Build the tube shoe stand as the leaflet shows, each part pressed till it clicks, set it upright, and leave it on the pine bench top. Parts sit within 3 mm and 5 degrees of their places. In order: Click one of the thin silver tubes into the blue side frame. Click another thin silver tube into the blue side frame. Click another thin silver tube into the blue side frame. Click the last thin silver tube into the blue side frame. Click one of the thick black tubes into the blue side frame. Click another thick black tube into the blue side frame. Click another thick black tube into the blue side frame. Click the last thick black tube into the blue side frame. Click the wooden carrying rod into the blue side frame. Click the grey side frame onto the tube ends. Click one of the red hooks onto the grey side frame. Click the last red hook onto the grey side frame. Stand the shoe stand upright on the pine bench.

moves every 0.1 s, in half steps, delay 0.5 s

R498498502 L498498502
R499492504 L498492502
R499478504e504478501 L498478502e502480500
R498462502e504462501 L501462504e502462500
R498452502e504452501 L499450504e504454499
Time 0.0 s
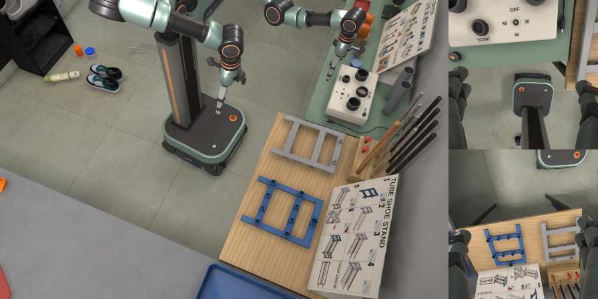C561 R499729426500600500550500586126t500425646i512574647m488574647e425641435 L611776501500600500450500413126t500575645i512426647m488426647e550744546

R497450505e505454505 L499452504e504456499
R499452504e505454503 L498454502e504456499
R498468502e507462495 L498468502e500462502
R498486502e507478493 Le500476502
hold
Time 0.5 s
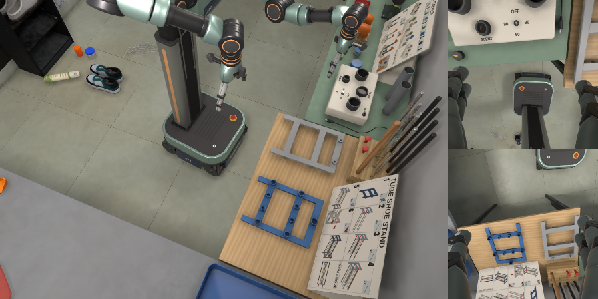C561 R499723426500600500550500586126t500425646i512574647m488574647e425637435 L611770501500600500450500413126t500575645i512426647m488426647e551740546

hold
hold
hold
hold
R499500504
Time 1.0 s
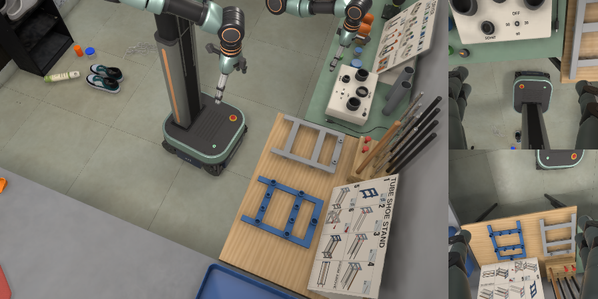C561 R499715426500600500550500586126t500425646i512574647m488574647e425627435 L611762501500600500450500413126t500575645i512426647m488426647e550730546

R503506504502498498500
R509512503505496495500
R513518504509494493500
R515526506513492490500
R519534505514492486500
R521540505516492483500
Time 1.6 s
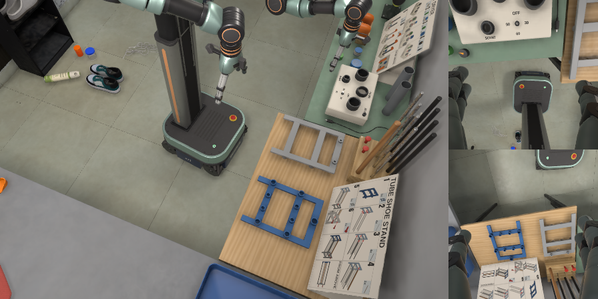C561 R499715427500600500550500586126t500425646i512574647m488574647e425628435 L611762501500600500450500413126t500575645i512426647m488426647e550730546

R523546507517492481500
R526552508519492481500
R524556511521492479500
R524560511520494475500
R520562509518498475500
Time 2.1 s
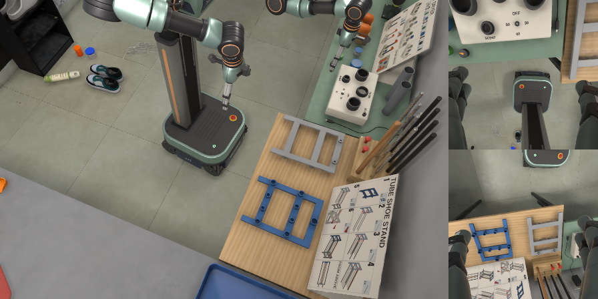C561 R504723427509599511544486589126t500425646i512574647m488574647e424635429 L611762501500600500450500413126t500575645i512426647m488426647e550730546

R516566510518500475500
R512568510516502475500
R508568511514504476500e475590498
R504572512514508476500e471592507
R498570510511510478500
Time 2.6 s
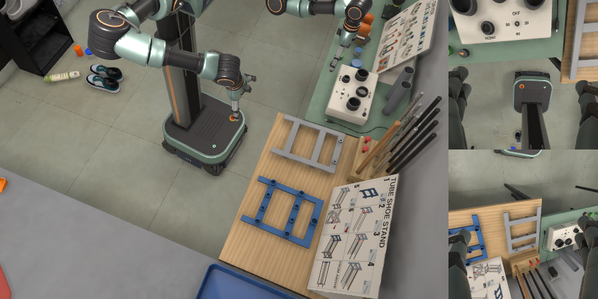C561 R512738429527591531532461586126t500425646i512574647m488574647e421655419 L611762501500600500450500413126t500575645i512426647m488426647e550730546

R494570511509512480500
R490566512507512483500
R484562513506512485500
R481560511504514487500
R481552511502514490500
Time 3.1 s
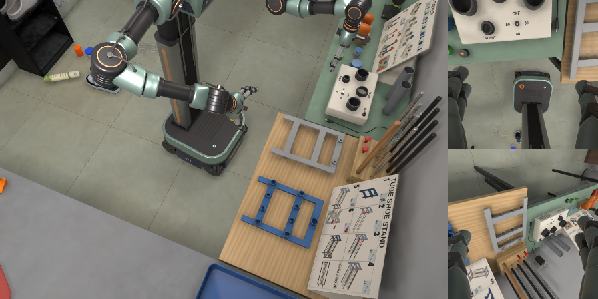C561 R515758432548577543524442577126t500425646i512574647m488574647e414681417 L611762501500600500450500413126t500575645i512426647m488426647e550730546

R481546511503512491500
R483538511501510494500
R485530510499508496500
R487524508500506498500
R491514505500504500500
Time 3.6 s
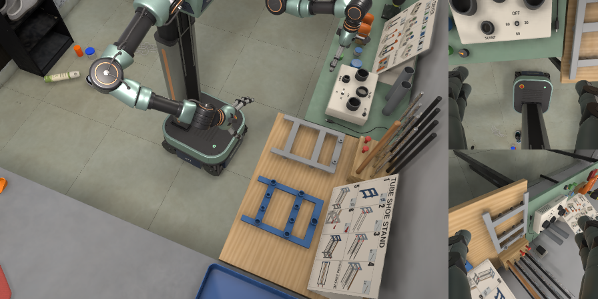C561 R512776434564566541524433571126t500425646i512574647m488574647e406702424 L611762501500600500450500413126t500575645i512426647m488426647e550730546

R494504503500502500500
hold
R498498502
hold
hold
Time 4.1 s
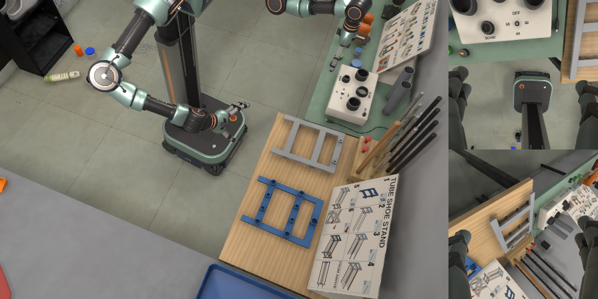C561 R509786436570562536526431568126t500425646i512574647m488574647e400711432 L611762501500600500450500413126t500575645i512426647m488426647e550730546

hold
R499496504
R499494504
R497494505
hold
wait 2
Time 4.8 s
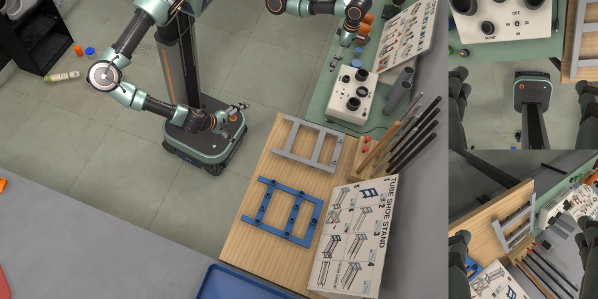C561 R509786436570562536526431568126t500425646i512574647m488574647e400712433 L611762501500600500450500413126t500575645i512426647m488426647e550730546

R489504506500504500500 L512498496495500493500t500493500i500507500m500507500
R479512509502508502500 L523504492488498486500t500488500i500512500m500512500
R470518513500512502500 L527528518481496483500t500488500i500512500m500512500
R462522514501516504500 L526554549477492479500t500490500i500511500m500511500
R458522517499518506500 L514566567474492476500t500493500i500511500m500511500
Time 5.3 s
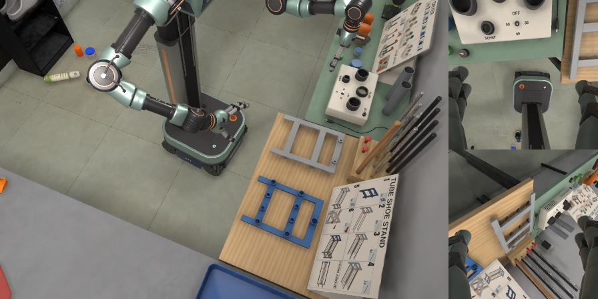C561 R508786436570562536527431568126t500425646i512574647m488574647e400710432 L611762501500600500450500413126t500575645i512426647m488426647e550730546

R458524519497518507500 L503572572476492473500t500495500i500511500m500511500
R464520518497516507500 L486570569477492471500t500495500i500511500m500511500
R472514514499514506500e505480491 L472568565477494469500t500494500i500511500m500511500
R478510514499512506500 L456564559477496469500t500493500i500511500m500511500
R482508515499510506500 L446560555477498469500t500492500i500511500m500511500
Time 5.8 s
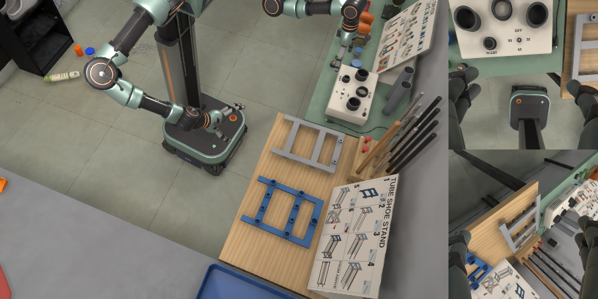C561 R503790438571563530534431564126t500425646i512574647m488574647e399704430 L616768503512599488452495412106t500562646i512439647m488439647e547738552

R487502518499510506500 L433554549477500469500t500491500i500512500m500512500
R489500518499510506500 L422550544477502471500t500491500i500512500m500512500
R489500518499512506500e495500505 L412544544477502471500t500491500i500512500m500512500
R491502518499512506500e486508512 L408536545477502469500t500491500i500513500m500513500
R489502522499510506500e482512517 L405528551477498469500t500489500i500507500m500507500
